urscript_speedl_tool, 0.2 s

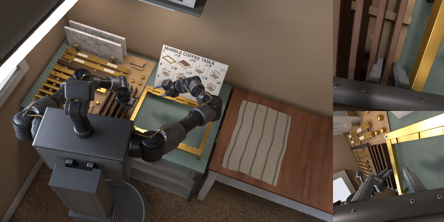R 49 1654 1063, -66 71 24, 66 71 -25, 66. L -146 1795 1036, 6 99 16, 94 0 -35, 26. Base. Camera 1849, 5 87 49, 100 -5 0

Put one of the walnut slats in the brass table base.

speedl(in_tool([0.000, 0.000, 0.000, 0.00, 0.00, 0.00]), a=5) # right
rq_move(103) # right
speedl(in_tool([-0.005, 0.002, 0.005, 0.00, 0.00, 0.00]), a=5) # left
rq_move(194) # left
set_base([0.000, 0.000, 0.00])
